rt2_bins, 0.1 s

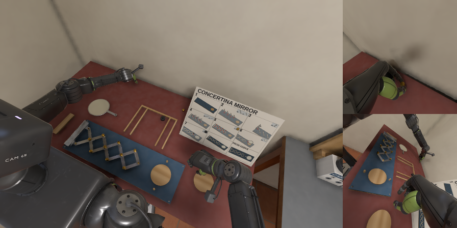R 289 -355 161, 0 0 -100, 33 94 0, 10, tips 15 29 125, 15 64 125, 7 43 74, -10 40 66, -21 39 59. L 729 218 15, 30 -18 -94, -58 -82 -3, 4, tips 16 -31 124, 16 -56 126, 7 -43 71, -10 -40 63, -21 -39 57. Base. Camera 77 -300 838, 52 18 -84, 41 -91 6

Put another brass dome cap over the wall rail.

0 128 128 128 128 128 128 229 128 128 128 128 128 128 128 128 128 128 128 128 128 128 128 128 128 128 128 128 128 255 128 128 128 128 128 128 128 128 128 128 128 127 128 128 128 128 128 128
